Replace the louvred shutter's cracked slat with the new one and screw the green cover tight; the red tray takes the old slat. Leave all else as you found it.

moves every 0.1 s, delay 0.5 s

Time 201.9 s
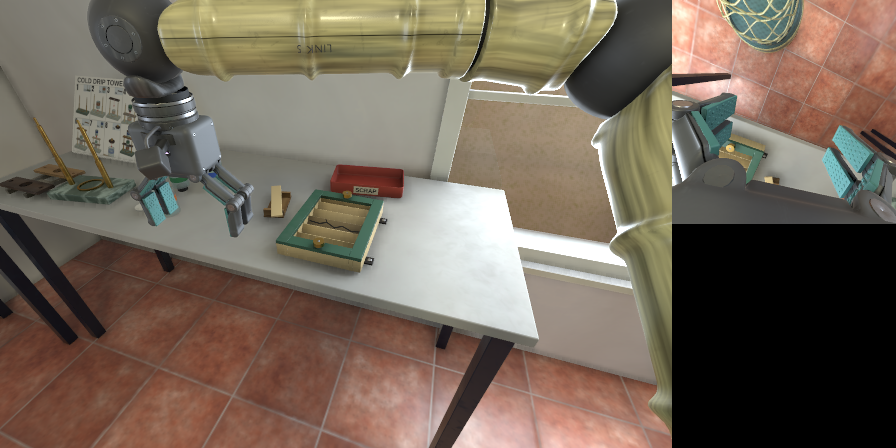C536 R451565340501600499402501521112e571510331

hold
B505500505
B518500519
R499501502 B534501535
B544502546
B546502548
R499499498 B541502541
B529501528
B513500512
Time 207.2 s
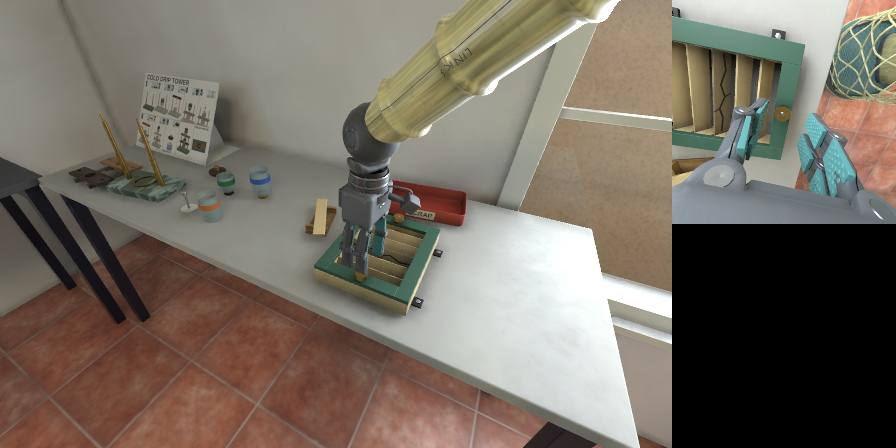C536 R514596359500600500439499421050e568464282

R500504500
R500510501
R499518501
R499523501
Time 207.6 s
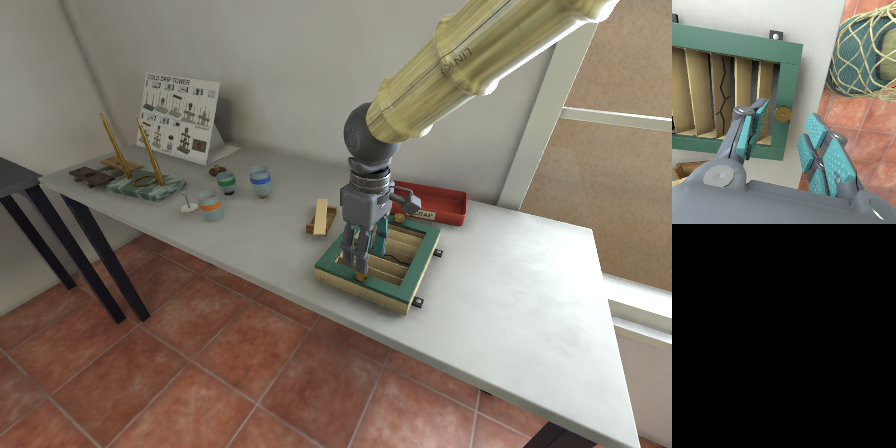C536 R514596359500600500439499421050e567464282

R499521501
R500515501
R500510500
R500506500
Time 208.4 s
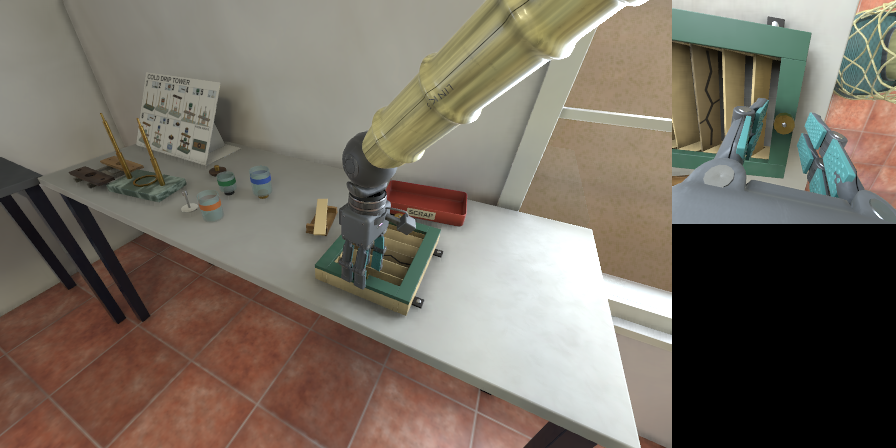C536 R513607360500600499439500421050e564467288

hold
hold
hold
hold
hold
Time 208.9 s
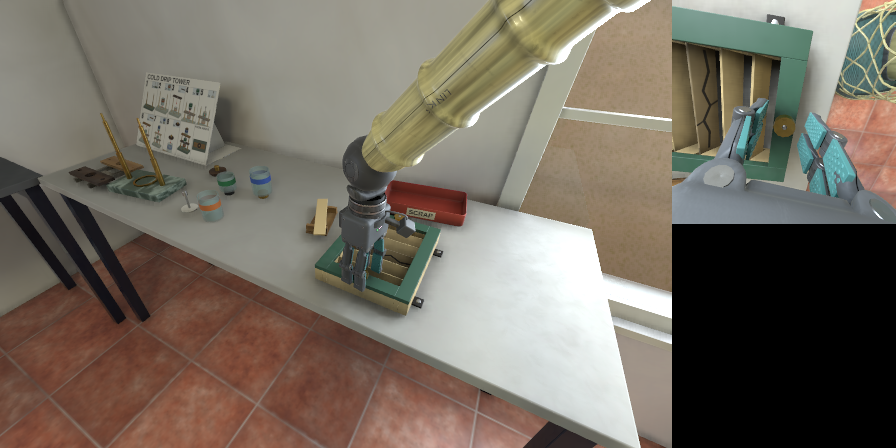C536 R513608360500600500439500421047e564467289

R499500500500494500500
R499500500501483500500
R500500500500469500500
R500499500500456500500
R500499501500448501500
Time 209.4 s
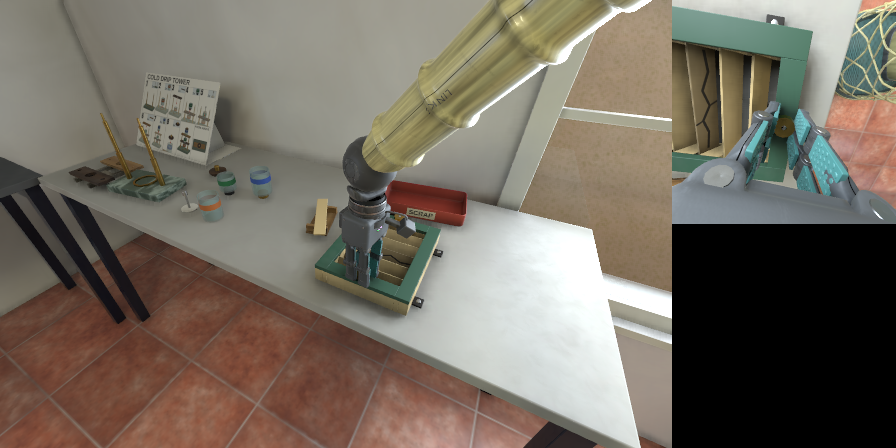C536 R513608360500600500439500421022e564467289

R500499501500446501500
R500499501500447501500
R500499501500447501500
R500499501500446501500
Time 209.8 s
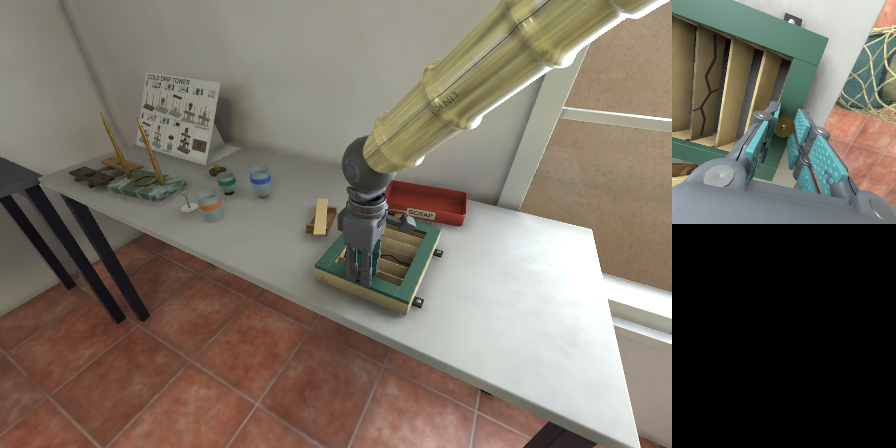C536 R514608360500600500460500408022e570469291

R500499501500446501500
R500498501500446500500
R500498501500446500500
R500498501500447500500
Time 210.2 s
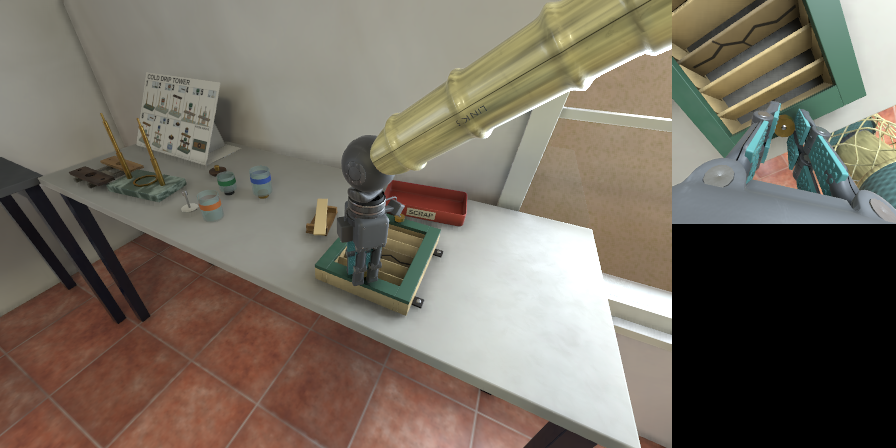C536 R513608360501600500547500412022e592482300

R500498502500447501500
R501498502500446501500
R501498502501446500500
R501498502501446500500
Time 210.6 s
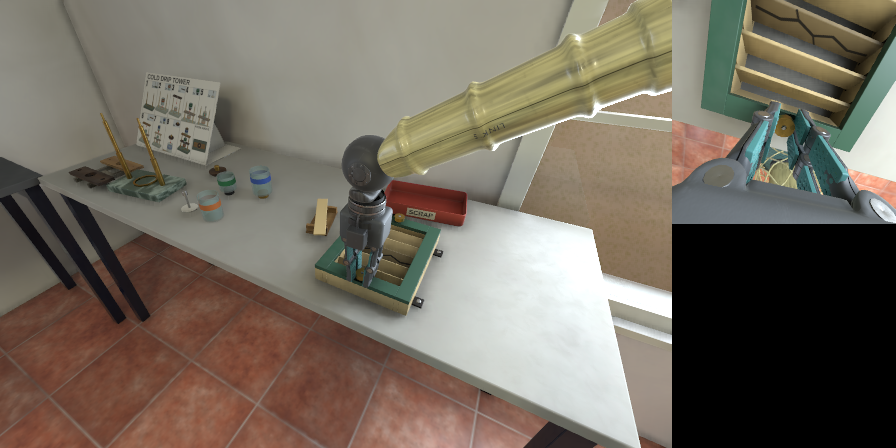C536 R513608359501600500593499464022e603491306

R501498502501446500500
R501498502500447500500
R501498502500447500500
R501498502501446500500
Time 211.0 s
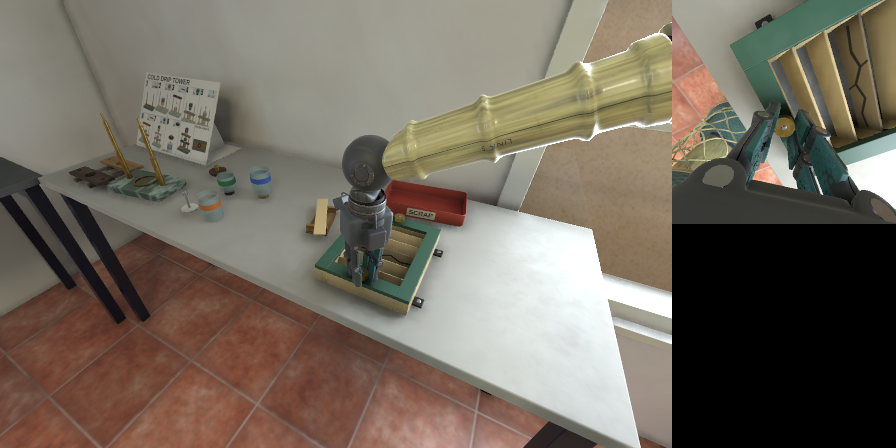C536 R513608359500600499586500551021e615506312

R501498502501446500500
R501498502501446500500
R501498502501446500500
R501498502501446500500
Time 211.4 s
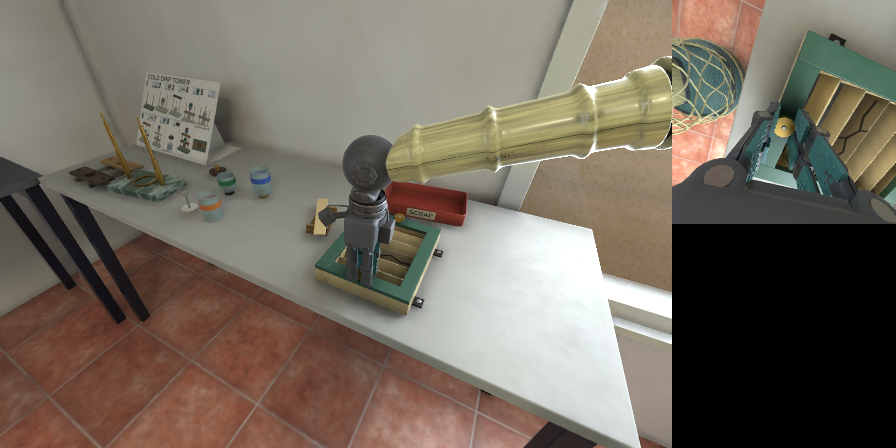C536 R513608359500600499522501597021e620517316

R501498502501446500500
R501498502501447499500
R501498502501448500500
R501498502501449500500e506518504
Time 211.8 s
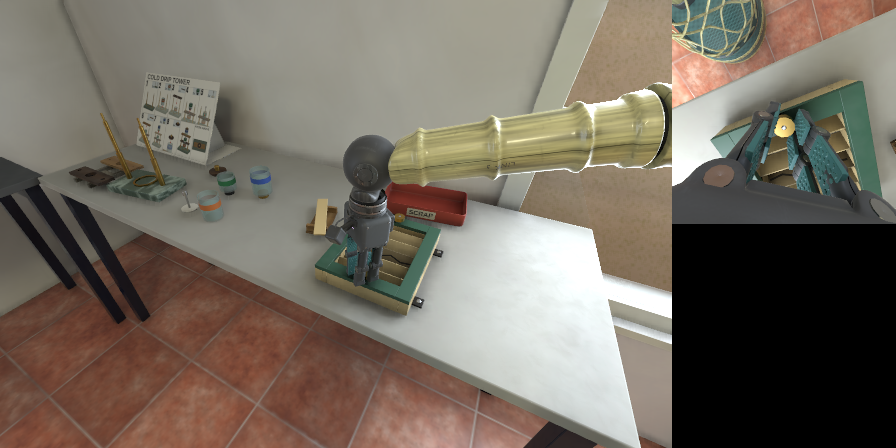C536 R513608359500600499444501583021e624526319

R502498503501449500500
R502498503501448500500
R502498503502449500500
R502498503502452500500
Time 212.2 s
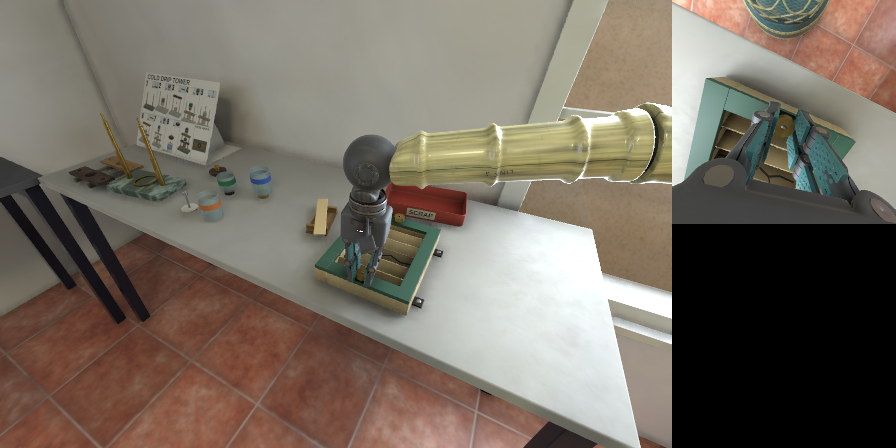C536 R513608359500600499402500517021e626533321

R502498503501461500500e502512503
R502498503501472499500
R502498503501486499500
hold
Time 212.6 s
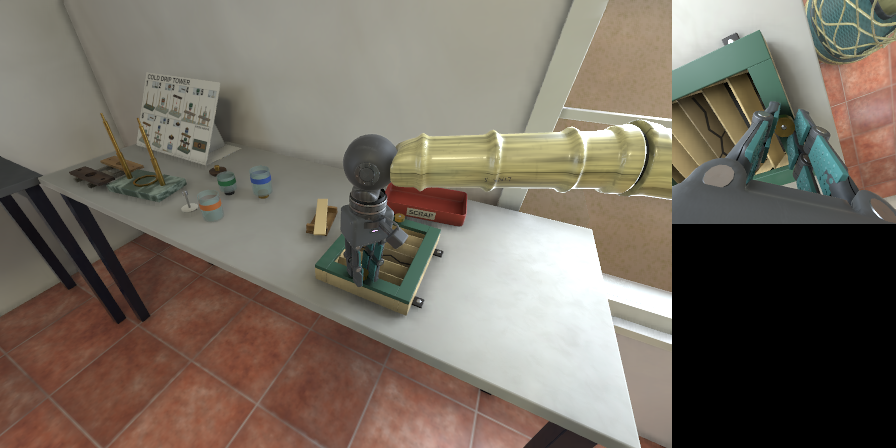C536 R513608359500600499412499452021e627539323

hold
R502498503501500499518
hold
R501498501
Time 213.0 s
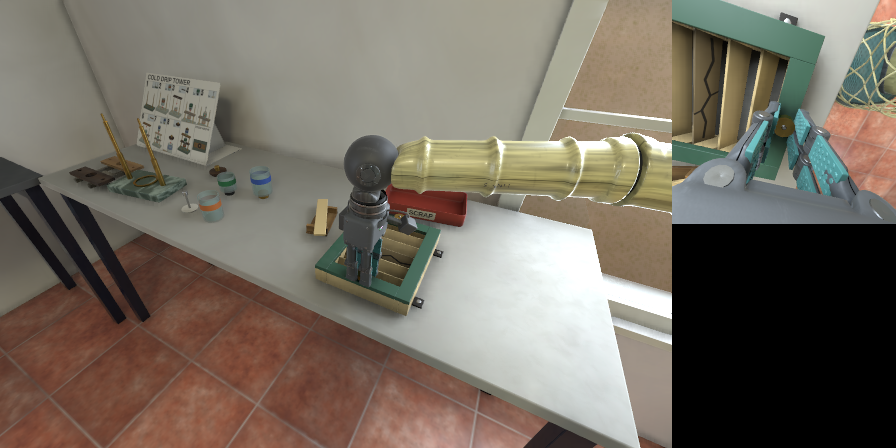C536 R513609359499600499454499411021e629544324

hold
R499500499500504500500
R499500500500515500500
R499500500500527500500
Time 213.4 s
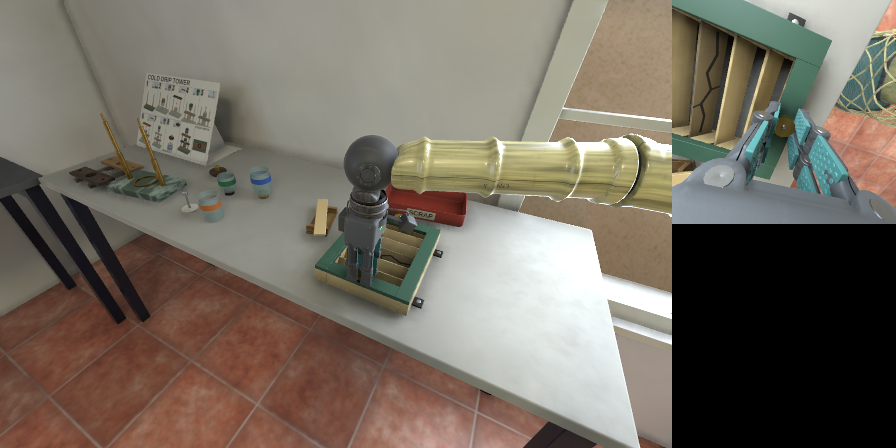C536 R513609360500600499458499409026e629545324

R499499499500540500500
R500500499500549501500
R500500500500552501500e498487496
R499500500500553500500
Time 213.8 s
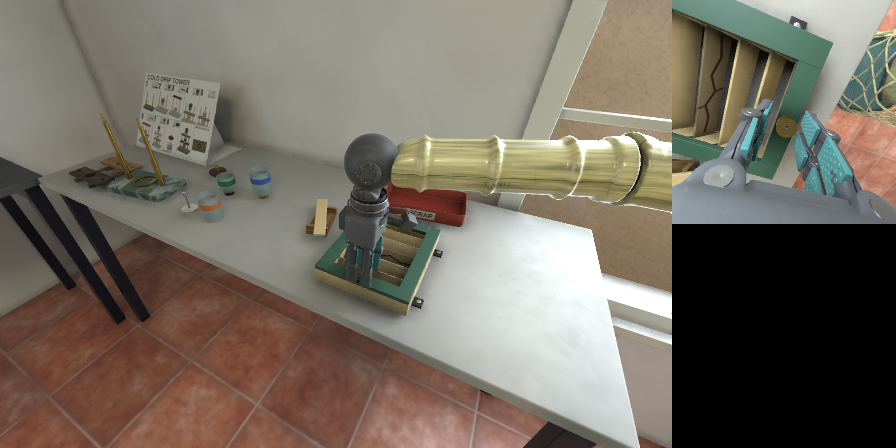C536 R514608360500600500456500410040e628544324

R499499500500553500500
R499499499500553501500
R500499499500553501500
R500500500499552501500
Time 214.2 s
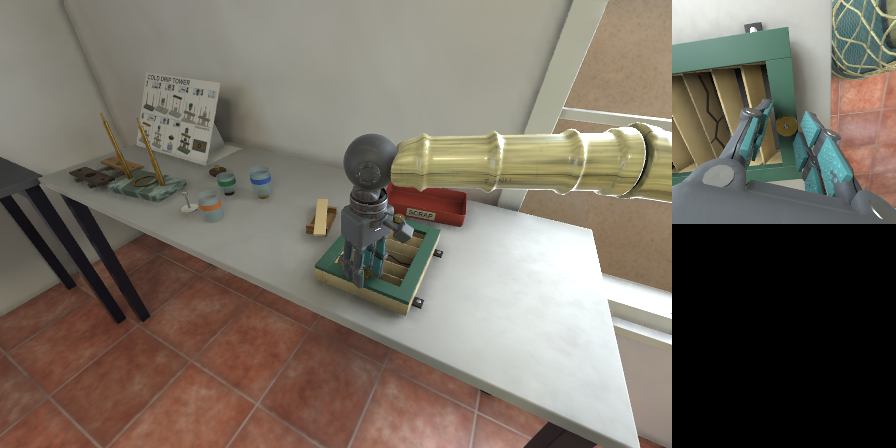C536 R513608360500600500410500456040e627537322

R500500500499552500500e495486496
R500500500500553500500
R500500500500553500500
R499499500500553501500
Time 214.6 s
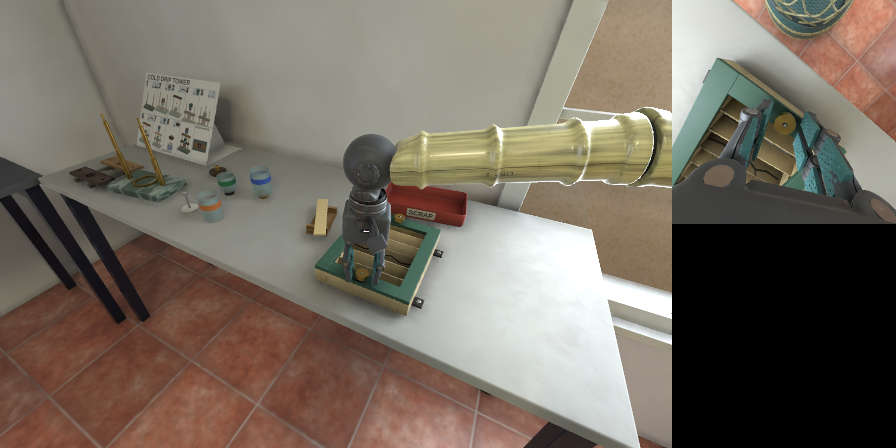C536 R513608360500600500406500534040e625529320

R499499499500553501500
R500500500500552500500
R500500500500553500500
R499500500500555500500
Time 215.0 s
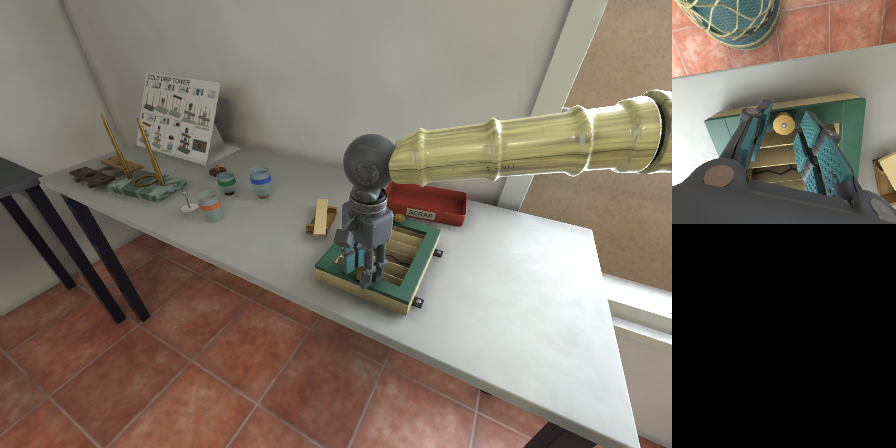C536 R513608360500600500449500586040e623524318

R499499499500555501500
R499499499500555501500
R500499499500555500500
R499500500499555500500
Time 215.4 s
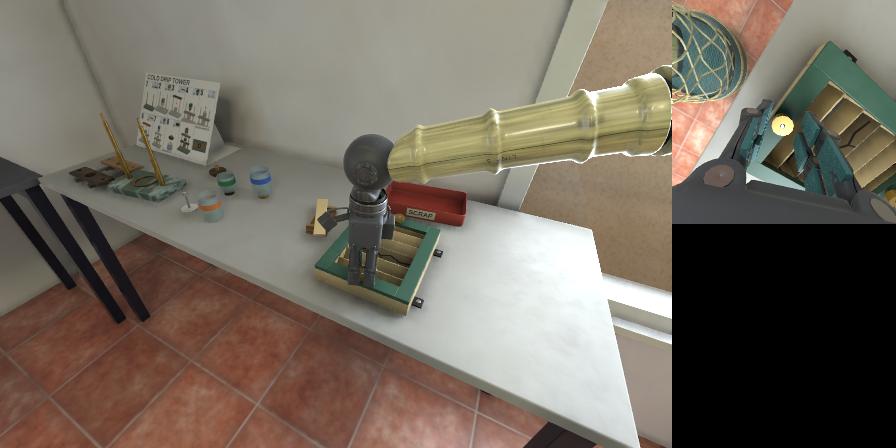C536 R513608360500600500526500597040e619515315

R499500500500555500500
R500500500500555500500
R500499499500555500500
R499500499500555500500
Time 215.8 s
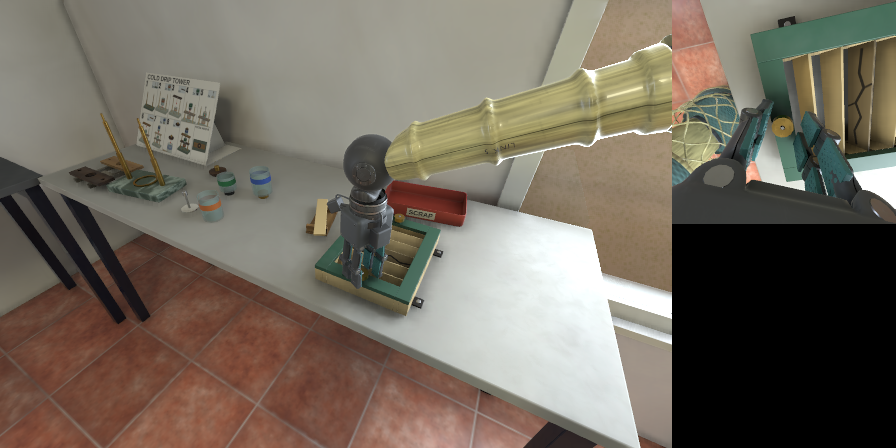C536 R513608360500600500589500546040e614504311

R499500499500556500500
R500500500500555500500e463471483
R500500500500555500500
R499500499500555500500
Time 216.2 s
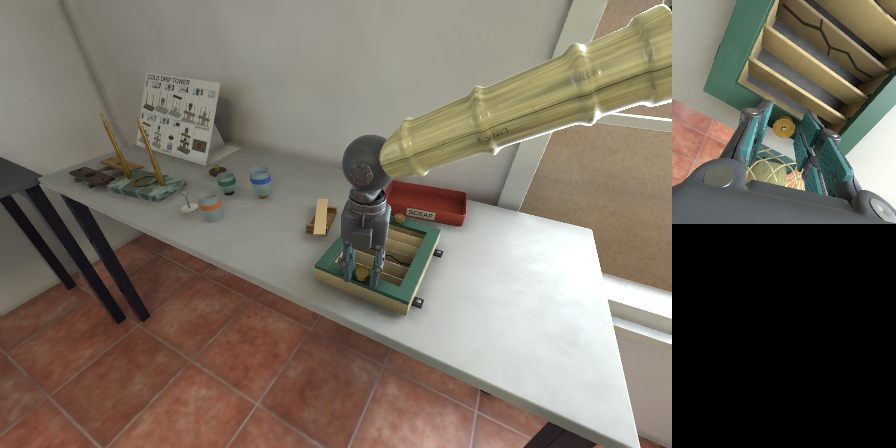C536 R513608360500600500590500456040e601489305

R499500499500549500500
R500499500500539500500
R501500500500525500500
R500500500500511500500
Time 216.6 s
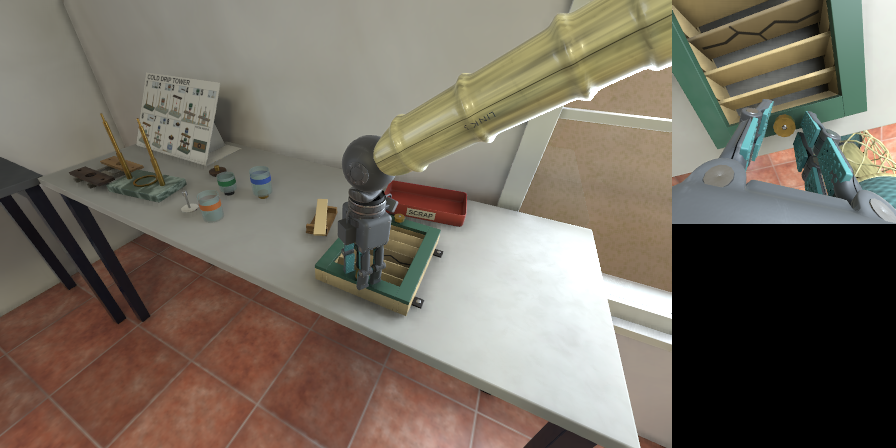C536 R513608360500600500537500407040e590480299

hold
hold
R500500500500499500474
hold
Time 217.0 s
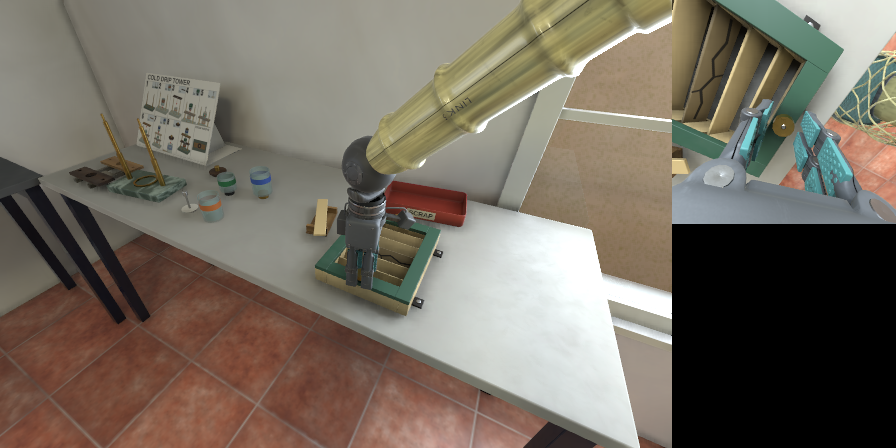C536 R513608360500600500466500406040e574471293

hold
hold
R500500500500498500500
R499500500500488500500
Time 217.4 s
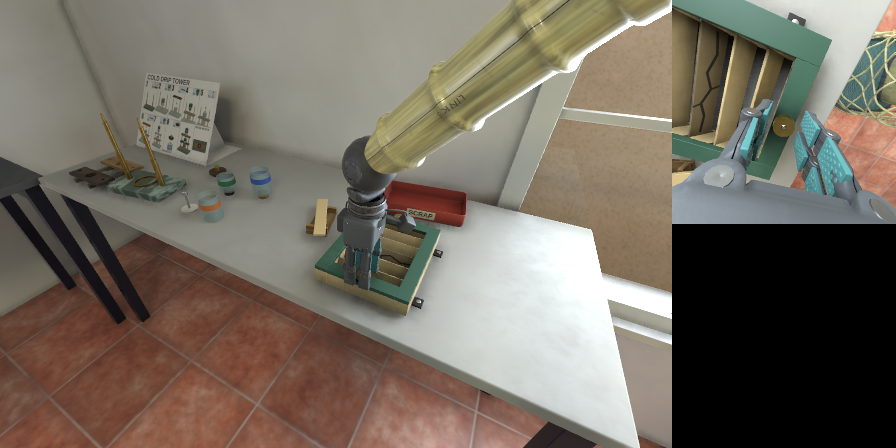C536 R513608360500600500457500410039e572470292

R499500500500475500500
R499500500500461500500
R500499500500450500500
R500499500500445500500
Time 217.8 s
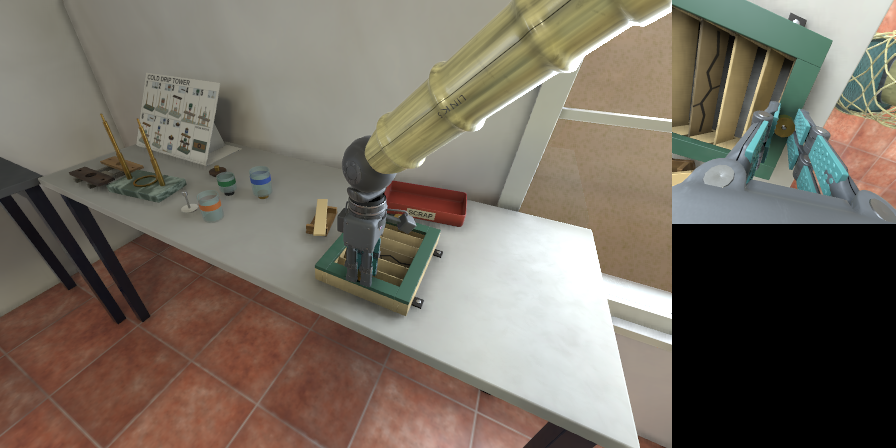C536 R513608360500600500458500409021e572470292

R500499500500444501500
R499499500500445501500
R499499500500445501500
R499499500500445500500
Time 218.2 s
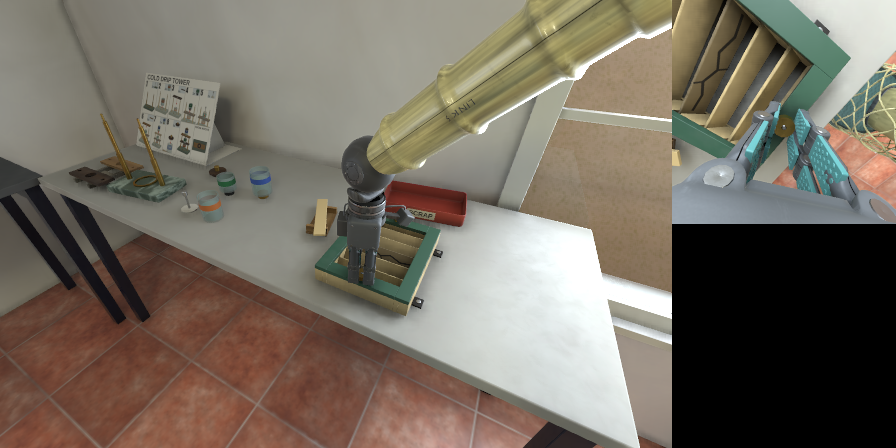C536 R513608360501600500492500400021e580474295

R499499500500445500500
R499499500500444500500
R500499500499444500500
R500499500499445500500
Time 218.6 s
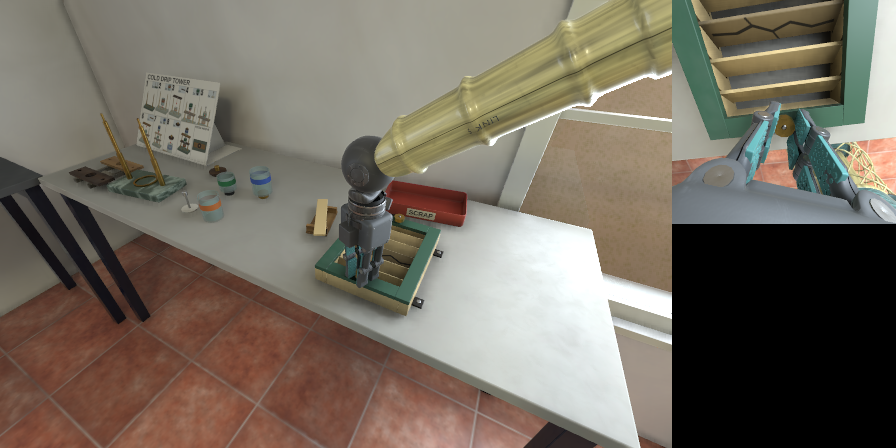C536 R513608359501600500575500434021e600489304

R499499500500445500500
R499499500500445500500
R500499500500445500500
R500499500500446500500
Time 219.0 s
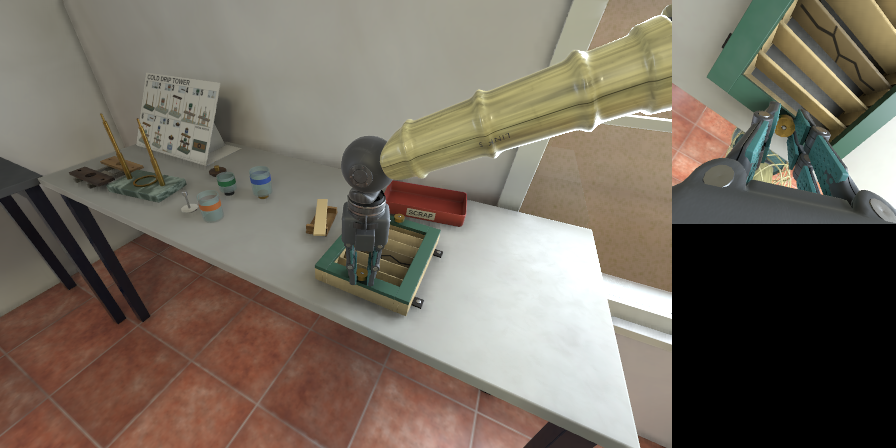C536 R513609359501600500600499501021e609498309

R500499500500446500500
R500499500500447500500
R500499500500447500500
R500499500500448500500
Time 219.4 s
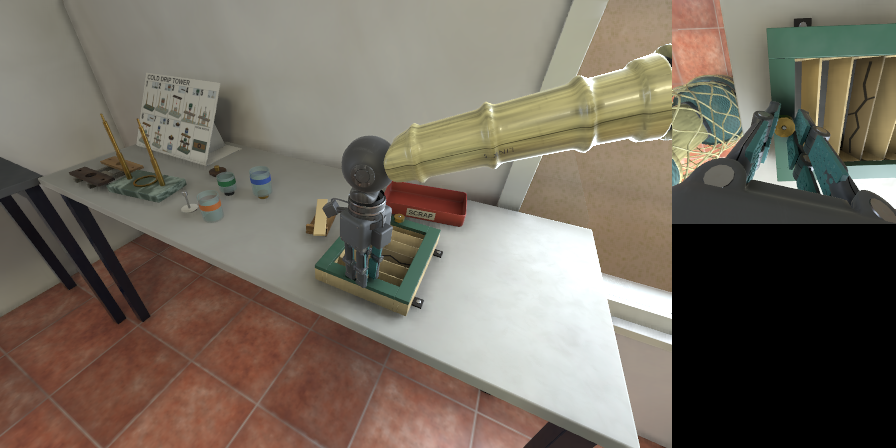C536 R513609359501600500567500575021e617510314

R500499500500448499500
R500499500501447499500
R500499500501447500500
R500499500500447500500e505520506
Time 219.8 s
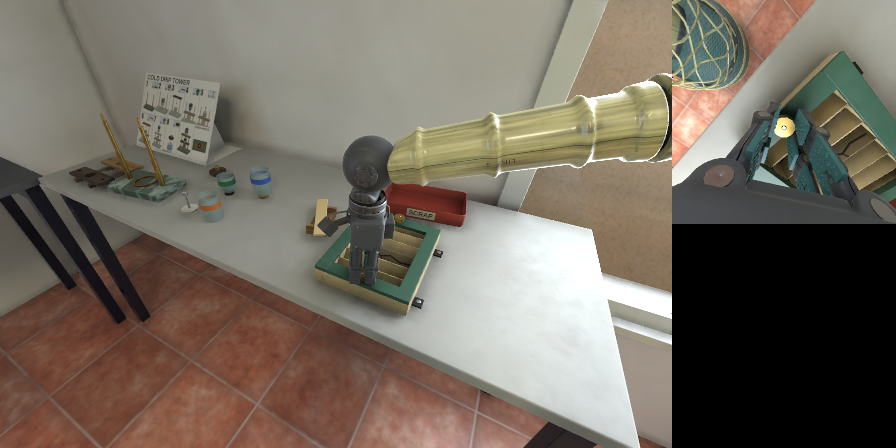C536 R513609359500600500482500598021e623522318

R500499500500447499500
R500499500501447499500
R500499500501448500500
R500499500500447500500e502518505
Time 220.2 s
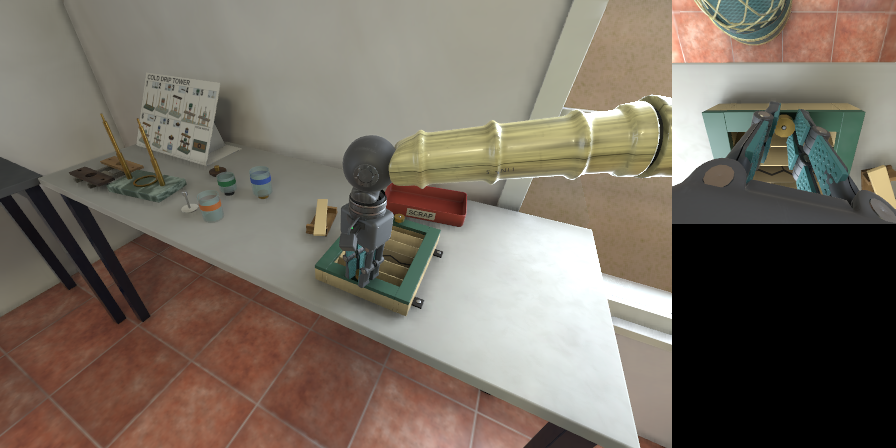C536 R513609359500600500423500564021e625528320

R500499500500447499500
R500499500501451499500
R500499500501460499500
R500499500500472499500
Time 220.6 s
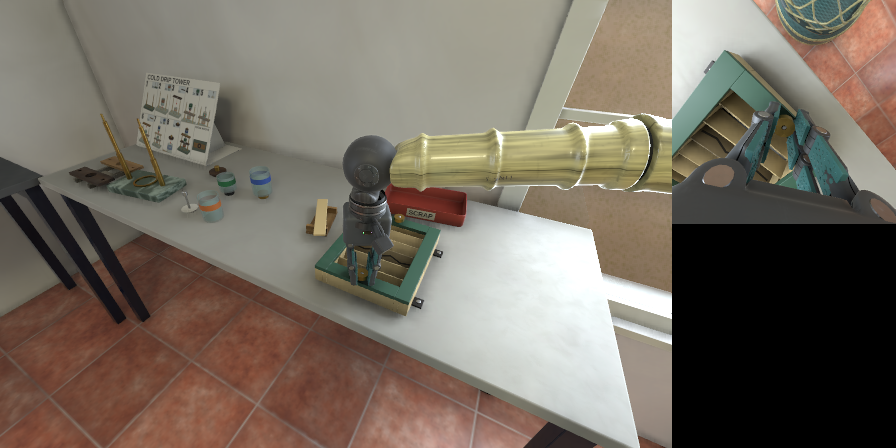C536 R513609359500600500400500490021e627536322

R500499500500486500500
hold
hold
R500499500500501500518
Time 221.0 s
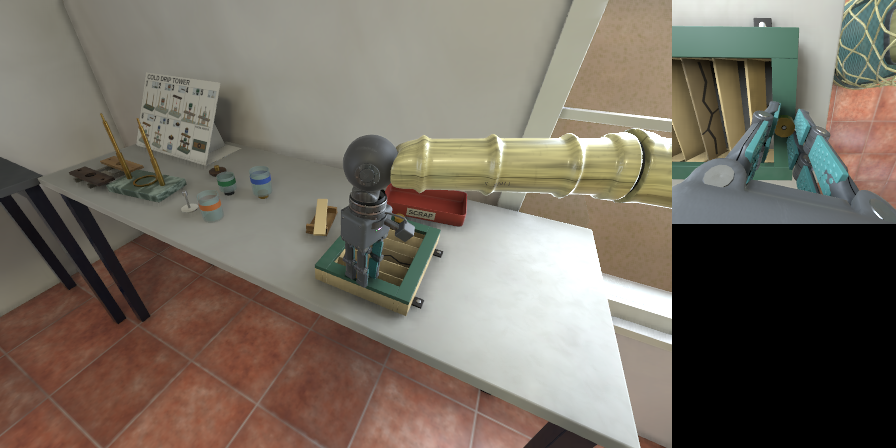C536 R513608359500600500436500424021e628543324

hold
hold
hold
hold
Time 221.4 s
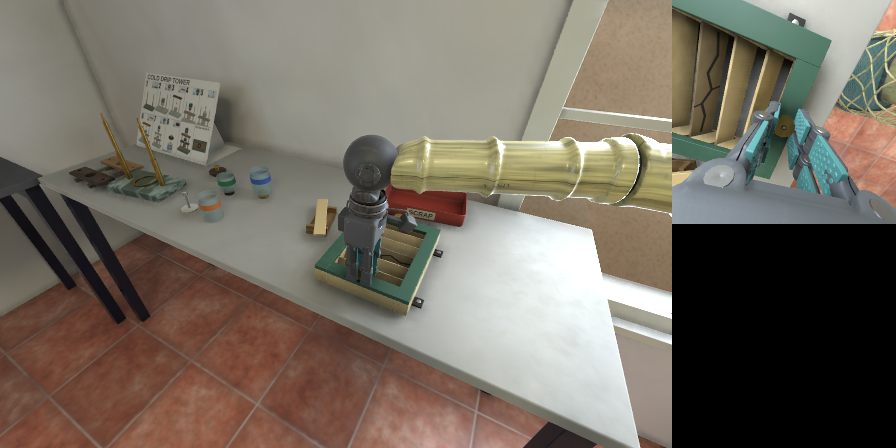C536 R513608359500600499458499409021e628544324

R499500499500509500500e498500501
R499500500500522500500
R500500500500536500500
R500500500500546500500
